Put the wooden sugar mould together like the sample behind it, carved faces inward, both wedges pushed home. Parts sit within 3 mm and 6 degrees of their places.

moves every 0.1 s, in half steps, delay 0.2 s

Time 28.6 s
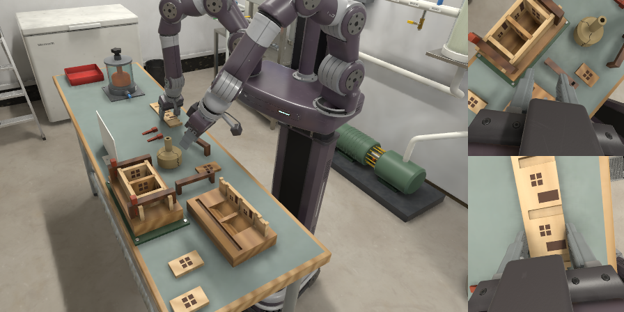C536 R431693594477590537584500554059e450573571 L470640459453586521544502590036e540541469

R494418485500492502500
R484404469500484502500
R477402456499478502500
R473404447498474500500
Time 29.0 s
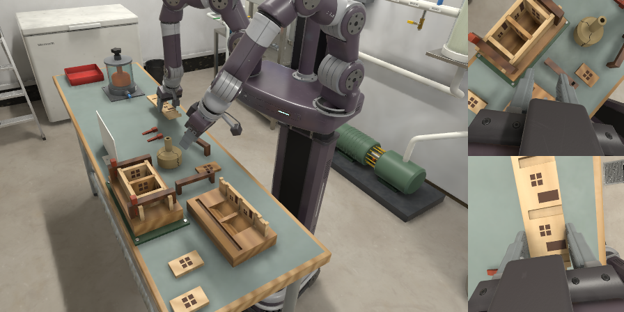C536 R429678591473590535581501559059e455558567 L470640459453586521544502590036e540541469

R470404443500472502500
R469404442501470504500
R469404442501470504500
R471404439501468504500
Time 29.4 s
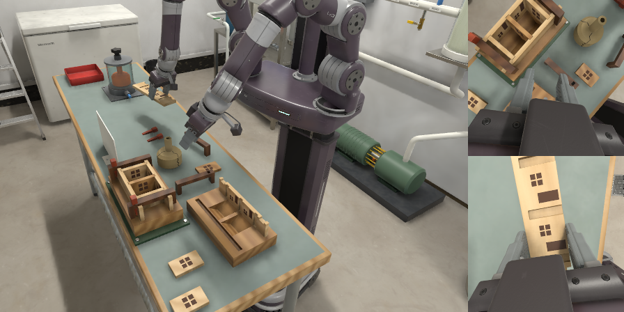C536 R423658579466589529567502574059e464541560 L470640459453586521544502590036e540541469

R470406435503464505500
R471410431506456509500
R474414428507450511500
R480424427509446512500
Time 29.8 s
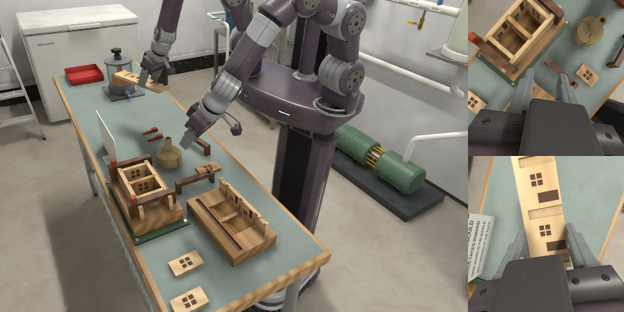C536 R416637564454586520542501591059e475528554 L470640459453586521544502590036e540541469

R485436430512442516500
R490448432512442518500
R493458436512444518500
R495466437515446521500
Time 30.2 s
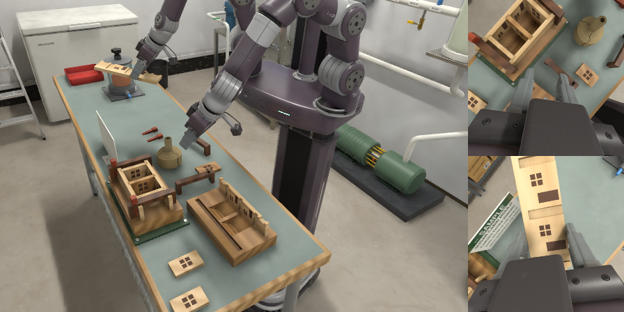C536 R413626551441581508508496600059e487523552 L470640459453586521544502590036e540541469

R498474441518446522500e526506498
R502478442520448524500e507498494
R504482441521448526500e494496493 L502498500e498500499
R505488443521450528500e492504492 Le506506501
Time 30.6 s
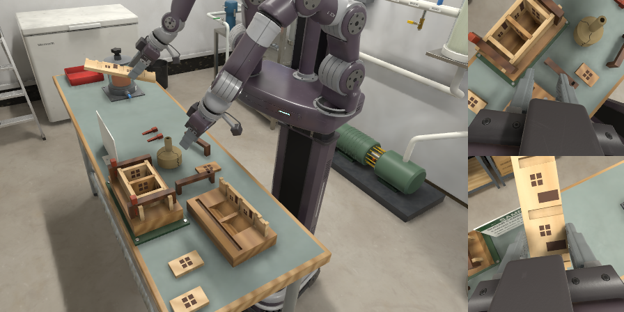C536 R413620539429571493472481594059e492524551 L470640459453586521544502590036e539540469

R507492445522452530500e489512490
R508492447522454532500e485514489
R510492446524454533500
R510494446525456535500
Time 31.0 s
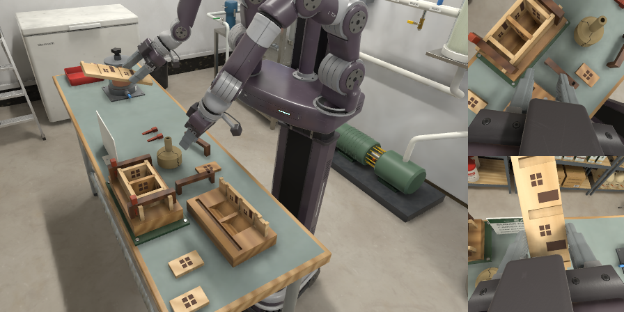C536 R413619528421557478449459575059e490525549 L470640459453586521544502590036e540541469

R511494444527458535500
R511494444527458535500
R513492441527458535500
R514492439527460537500
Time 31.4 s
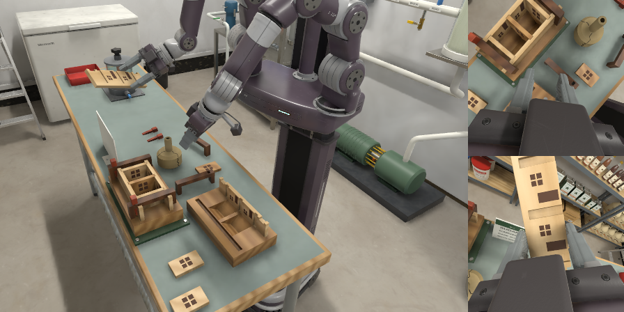C536 R415618515418542461443430543059e486529546 L470640459453586521544502590036e540541469

R514494439529460534500
R516496439529460534500
R516496437529460534500
R517496434531460534500
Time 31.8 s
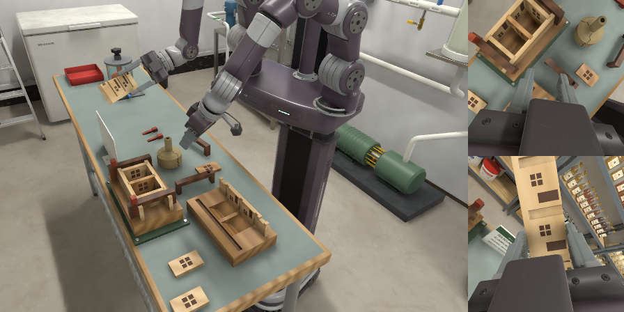C536 R417617504421533448453413515059e482533542 L470640459453586521544502590036e540541469

R519496432530458532500
R520496429530456530500
R519498434527458526500
R514498457516474517500
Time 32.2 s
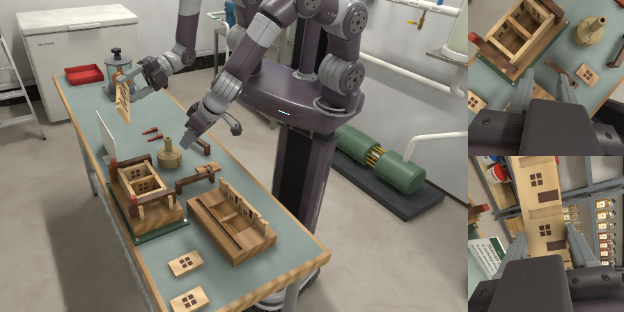C536 R420617488434529431478404480059e480536539 L470640459453586521544502590036e540541469

R506498484506490507500
R504498499
hold
hold
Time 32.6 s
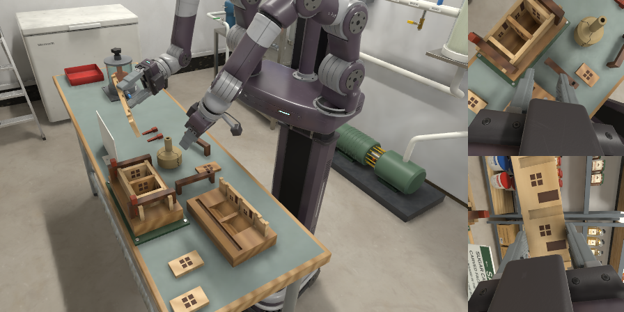C536 R422617484438530427485405474059e479536538 L470640459453586521544502590036e540541469

hold
R512502472509482512500
R524506447518464524500
R535514440522454532500
R541522447521454534500
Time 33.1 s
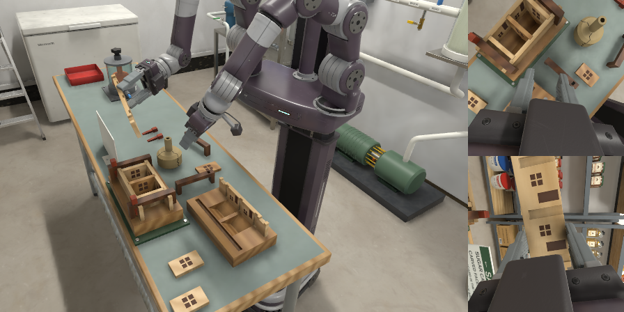C536 R423618478445530422496406466059e478537536 L470640459453586521544502590036e540541469

R549532457517454535500 L508488498
R559544465515454536500 L512480497
R571558479513454536500 L510484498
R578568491511456536500 L504494501
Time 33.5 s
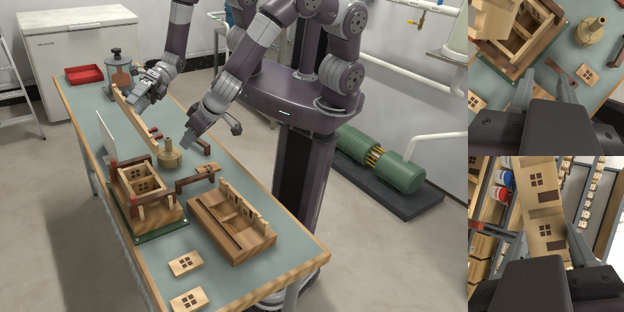C536 R431623470462530413527413458059e473543532 L471639459453586521544502590036e542540469

R577572504508460531500 L499508502
R568568510504468526500 L493516506
R552550512502478516500 L495512505
R535530510500488510500
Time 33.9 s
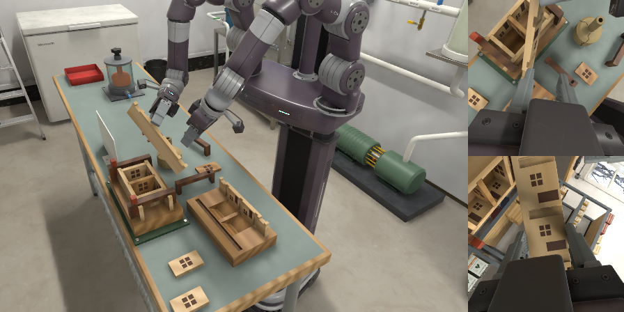C536 R446638468482530406558427465059e467555529 L471639459453586521544502590036e541541469

R518514506
hold
L502498500
hold
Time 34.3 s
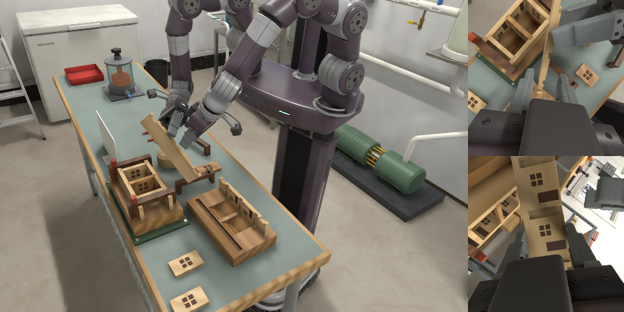C536 R452644469487530405566431469059e465559528 L470640459453586521544502590036e541541469

L500502500
L497512503
R504496501 L489524507502500500500
L481538509
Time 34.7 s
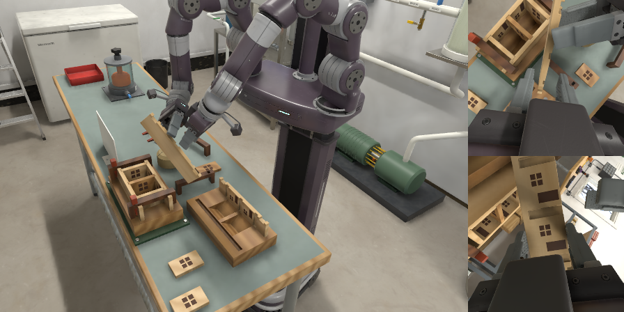C536 R451644469487530405565431469059e465559528 L470641459453586521544502590036e540542469

L476548512
L478542511
L485530508
R502498501 L495514503
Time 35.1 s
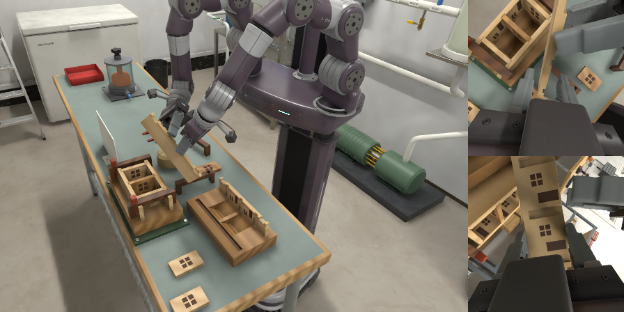C536 R452644469487530405565431469059e466559528 L465649461453586522544501590036e533549468

L500504502
hold
hold
L502496500500498500464
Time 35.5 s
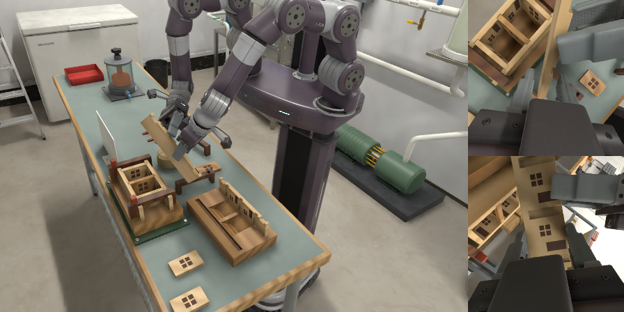C536 R452644469487530405565431469059e466559528 L464652462453586522544501590036e532551468

hold
L502498501
hold
hold
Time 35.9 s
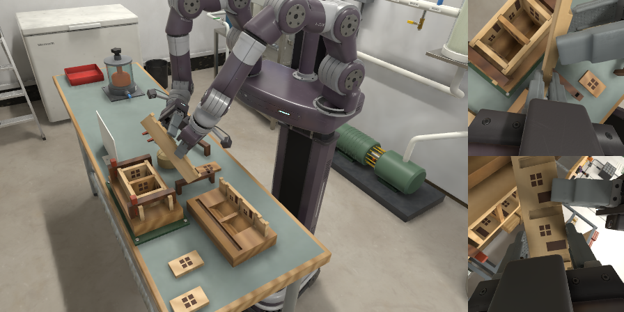C536 R452644469487530405565431469059e465559528 L464652462453586522544501590011e532550468

hold
R504498499500500500513
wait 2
R502498501
R502496508
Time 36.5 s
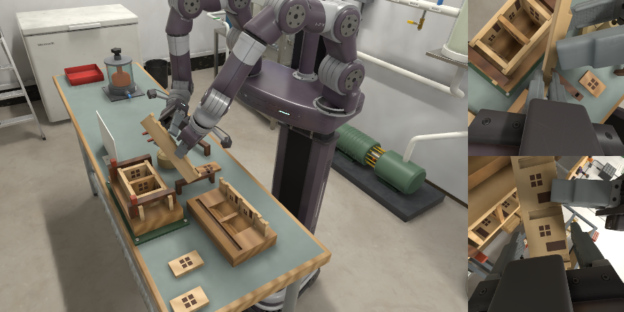C536 R452644469487530406565431469072e466559528 L464652462453586522543501590011e532550468

R505492519
R511492536503502495500
R519496555511504485500
R524508556523508474500 L507498496498502500500
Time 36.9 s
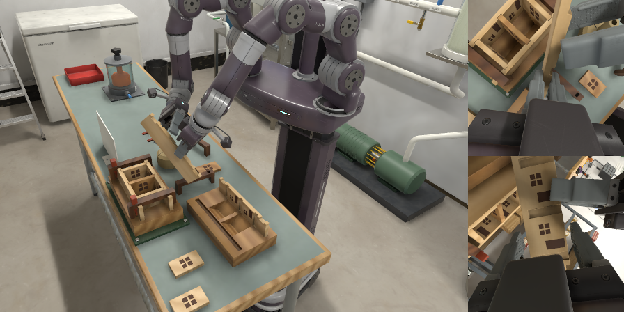C536 R452643472487530406565431469072e465558531 L464652462453586522544501590011e532550468

R528522539530514464500 L515500486493504498500
R530534522536520461522 L529504466484508494500
R530538513538522460500 L547510446472512488500
R530540513540526462500 L562516432465516482500
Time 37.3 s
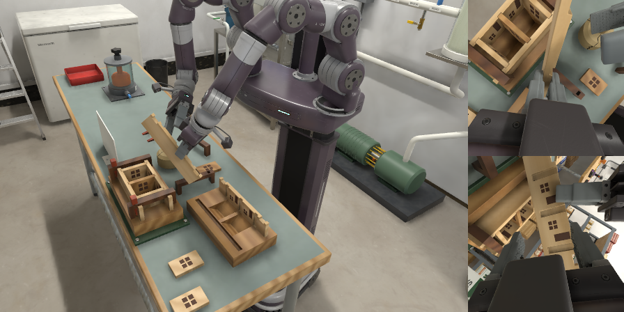C536 R457646482488548413547425453072e469550534 L465653460455587520545503589011e533550467

R530538513539528464500 L571516421459520477500
R530536515537530466500 L574516416457522475500
R528534516538530468500 L574516416459522473500
R528534516538532470500 L575518418462522470500
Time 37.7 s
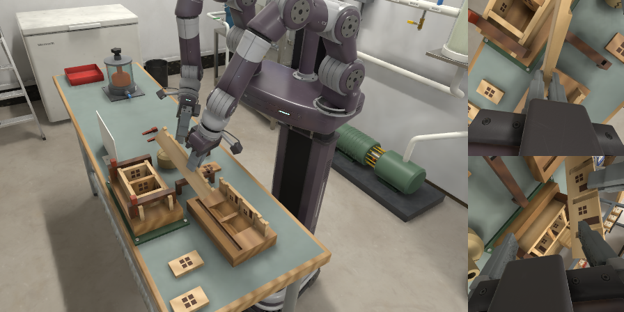C536 R463655484490572432515433427094e475545527 L478656445469595501558518580011e533546464

R528534516539536474500 L576518416461522468500
R529534518539538476500 L568526422466520471500
R531534519540538480500 L549542441474514479500
R529534518539540484500 L531550466485508487500
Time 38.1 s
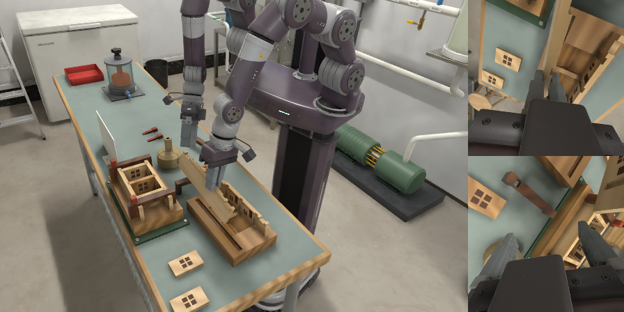C536 R468663487493590457482456412094e480543519 L493660428487597479574523563011e533548460

R527534518539542491500 L513542487492504494500
R525530517536538495500 L506526499
R524522515526530498500 L503510503
R520516514521524501500
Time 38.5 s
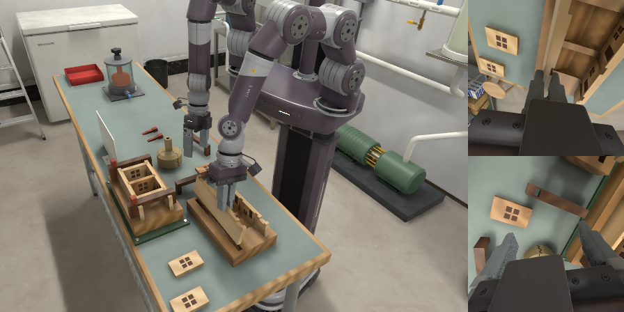C536 R474670491494599486452485413094e486547512 L498670421494595471579522557011e531556458

R516514515517520504500
R513516511520522506500
R518524514525530510500
R525530517531536517500
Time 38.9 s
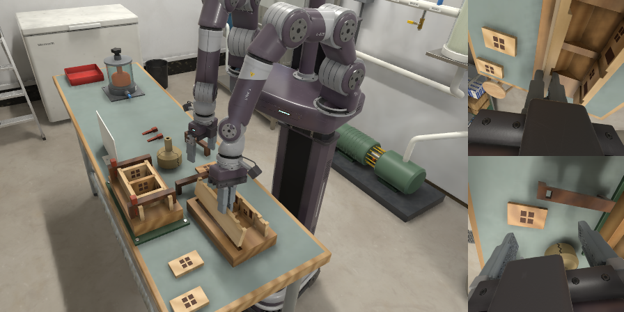C536 R478674493492600502438497422094e493553512 L499670422494595470579522557011e531556458

R527530518532538523500
R523526517526534524500
R517518512517524519500
R510510508511514512500
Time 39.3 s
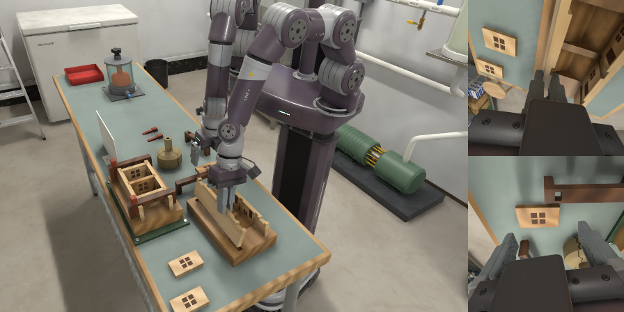C536 R482680496483595527420502440094e500563504 L499671421494595471579522557011e531556458

R505504505505506505500
R501500504500502502500
hold
hold
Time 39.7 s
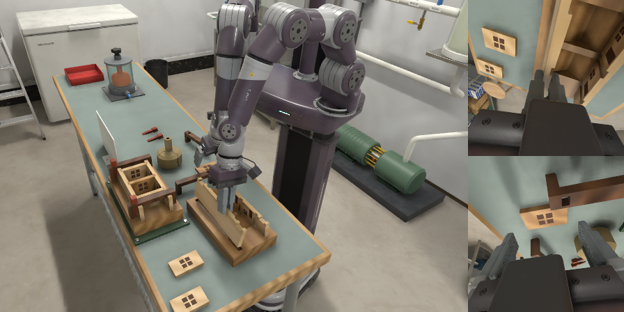C536 R484683497479591535414500448094e502566502 L499671421494595471579522557011e531556458

hold
hold
L499498502
hold
hold
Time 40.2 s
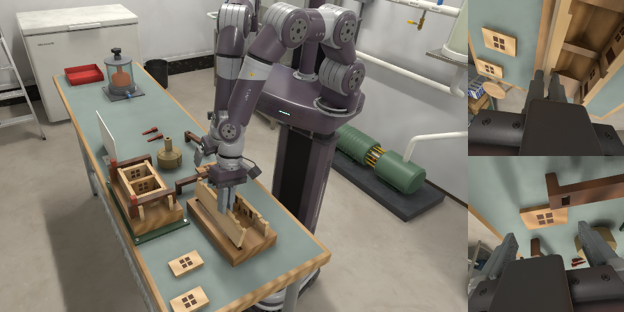C536 R484682497479591535414500448094e502566502 L498671421494595471579522557011e531556458

hold
L500500502
L502504501
L503508503
L503510503
L501510504498500500500
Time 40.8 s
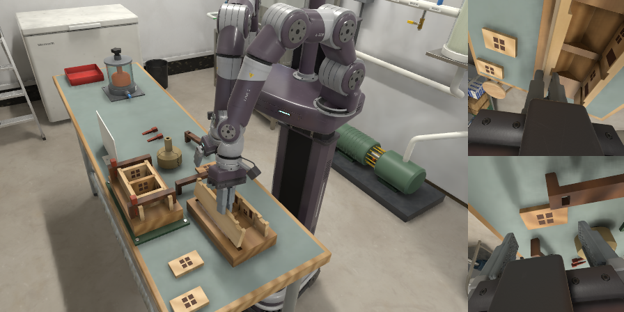C536 R484682497479591535414500448094e502566502 L498671421494595471579522557011e531557458

L503508503
L505504503500500500500
L507502502503500497500
L504500499506500492500
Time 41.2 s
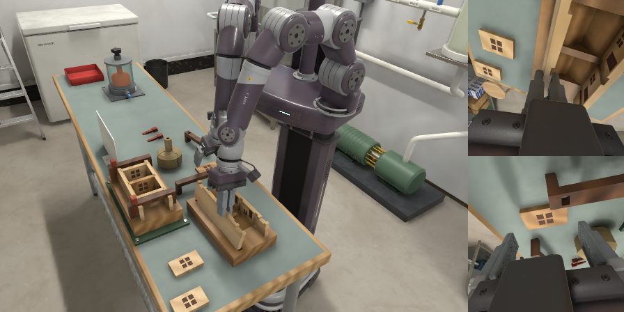C536 R484682497479591535414500448094e502566502 L499674422494595470579523557011e531559458

L499500496507500488500
L497502497509500487500
L497502497509500487500
L497502497507502488500
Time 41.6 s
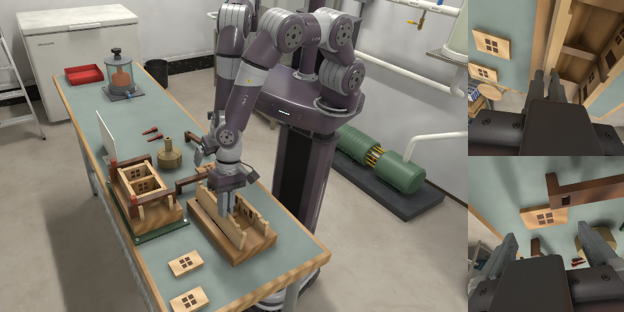C536 R484682497479591535414500448094e502566502 L499674421501597475580515558011e527559455

L495502497507502488500
L495502497507500488500
L496502499504500491500
L496504501497500495500
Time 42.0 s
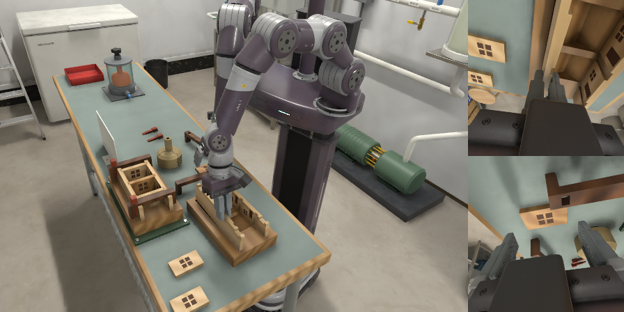C536 R484682497479591535414500448094e502566502 L498675420510598481582503558011e524562453

L497506503493500498500
L497508503493500498500
L497504503
hold
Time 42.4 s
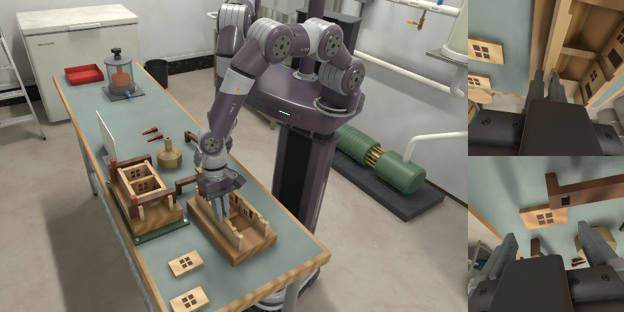C536 R484682497479591535414500448094e502566502 L497677420515597479582500558011e522565454

hold
L500498502500500500500
hold
hold
hold
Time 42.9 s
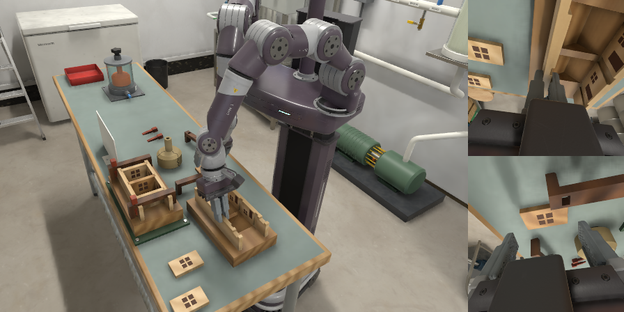C536 R484682497479591535414500448094e502566502 L497677420515596479582500558011e521565454

R499512506 L500498502500500500515
R496526509
R494540516
R492548518
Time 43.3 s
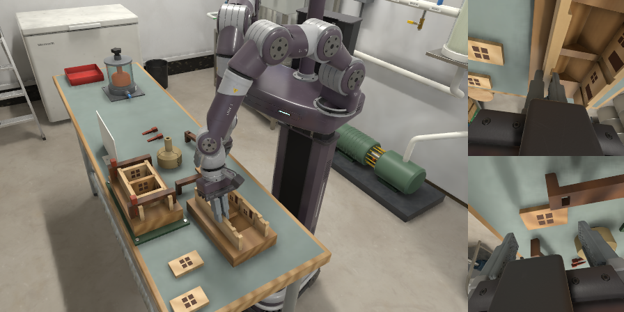C536 R483685498479591535414500448094e501568501 L497677420516596479582500558026e521565454

R492542518500500500500 L500486502500500502500
R493530514 L499472504499500504500
R498514509 L497450511498490511500
R501504504500500500460 L496436519498480517500
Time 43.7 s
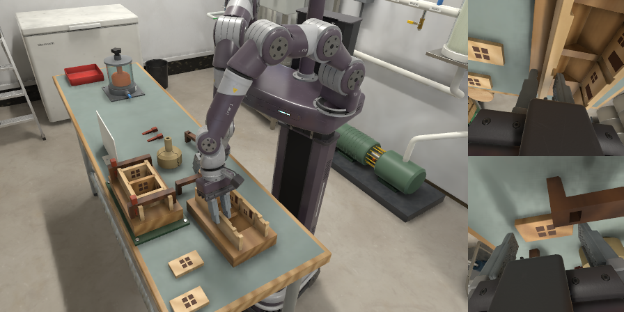C536 R481694501479591535414500448094e499576500 L496674420514597478582501558026e522562455

R502498500498500500460 L493442524496468528500
R500498502498500500460 L494458526498460535510
R500498502500500500490 L494466528501456537500
R500498500500500500490 L494468528503456538500
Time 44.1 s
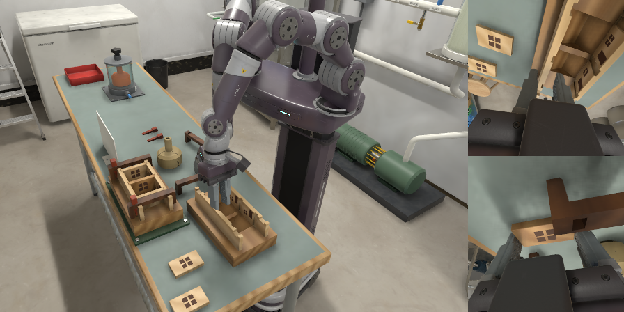C536 R481695502479591535414500449081e499576500 L495664424503597478570514570026e529551459

R502498500500500500490 L494470528505456538500
R502496501 L496470528509458539500
R500484502 L496470528513458538500
R500470500 L496470528515458536500
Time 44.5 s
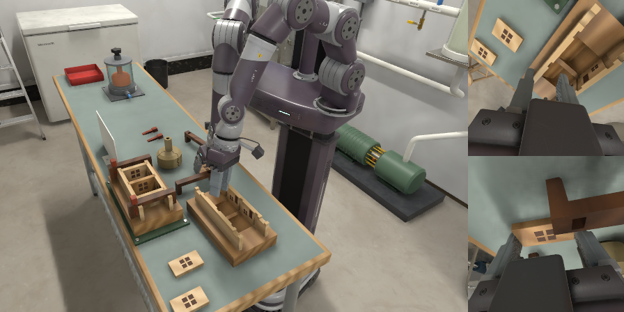C536 R481695501479591535414500449081e499576500 L494658430483596478538527588036e537544463

R501456494497498497500 L495474524515464529500
R499448486492498494500 L497480521516472525500
R497442480490498492500 L497484521518474522500
R497438455482494484500 L496482526521470526500
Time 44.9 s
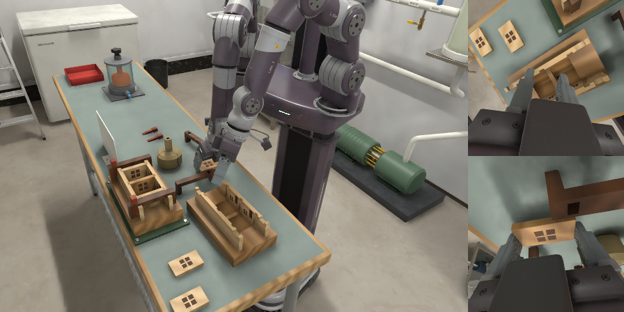C536 R481688500480592533415500448081e498568503 L493652434466592480505524597036e539537463

R499430426469488475500 L498474527525466529500
R496426408458484469500 L499470529530464532500
R495426402453482468500 L497470530534464531500
R493426401451482469500e476460539 L494472528536464528500
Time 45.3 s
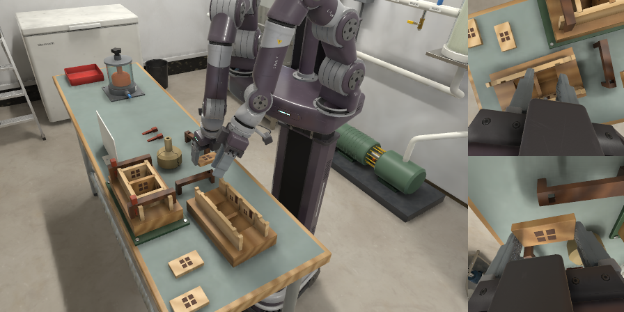C536 R481674489492598515418502442081e495554509 L492647439452586485480506598036e542533463

R493422401452484470500e482480544 L494472526540466527500
R494422405450484473500 L496470528541468527500
R495428413453486476500 L499470529541468525500e518496498
R498444431463488482500 L498472527541470523500
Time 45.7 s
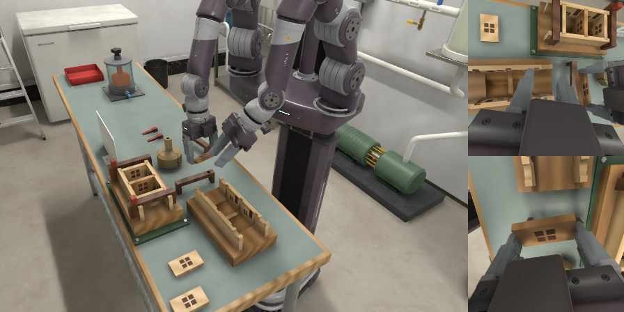C536 R479658469513598482426498432081e491548517 L491641444437578493458474587036e545531462

R497462455474492488500 L498474525540474521500
R501478477486496493500 L498478517530482515500
R500492492 L499486513521490509500
L502492508512496505500
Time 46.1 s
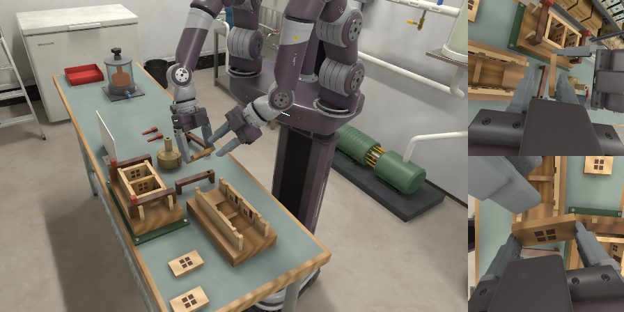C536 R478648456526589462431489428081e490549520 L490636450426568500449444565036e548530462

hold
hold
hold
hold
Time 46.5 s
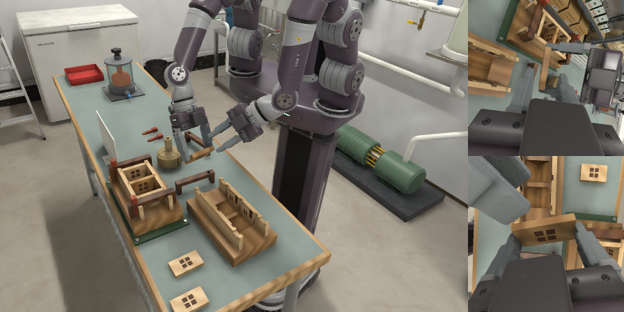C536 R478648455526588461431489428081e489549520 L490635451424565503449438559036e548531462

hold
R501498504
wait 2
R502500501
hold
L500500502
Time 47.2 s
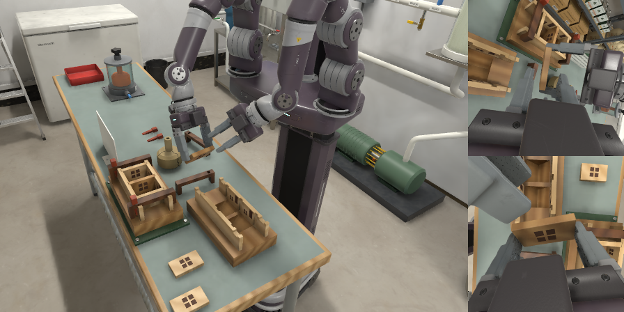C536 R478648456526588461431489428081e489549520 L490635451424565503449438560036e548531461

L492506502500498500500
L483516504
L468526504498496500500
R500498502 L458534504
